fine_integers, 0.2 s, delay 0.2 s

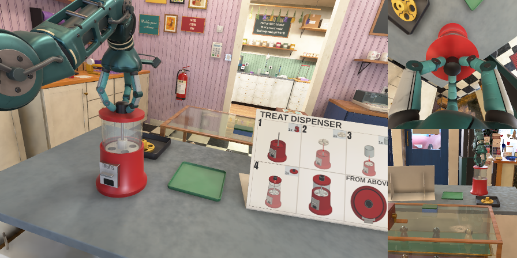R 613 -170 248, 1 0 -100, -100 5 -1, 32, tips 0 -24 152, 21 12 152, -21 12 152. Base. Camera 49 -312 410, 93 -10 -35, -6 -99 12
61283,-16998,24796,-21575,22740,-52,3208,0,-2435,15162,2091,1207,15185,-2124,1226,15225,0,0,0

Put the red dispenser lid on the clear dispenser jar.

61251,-17016,24693,-27716,14863,33,4529,0,-3218,15173,2712,1519,15183,-2799,1620,15189,-15,0,1
